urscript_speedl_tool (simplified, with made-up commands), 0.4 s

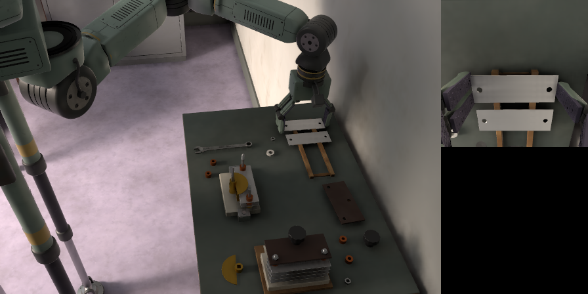R 199 735 861, 0 100 0, 99 0 11, 103. Base. Camera 1528, -1 69 73, 100 1 0

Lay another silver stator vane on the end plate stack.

speedl(in_tool([-0.110, -0.102, -0.100, -0.01, 0.00, 0.86]), a=5)
rq_move(44)
set_base([0.000, 0.000, 0.000])
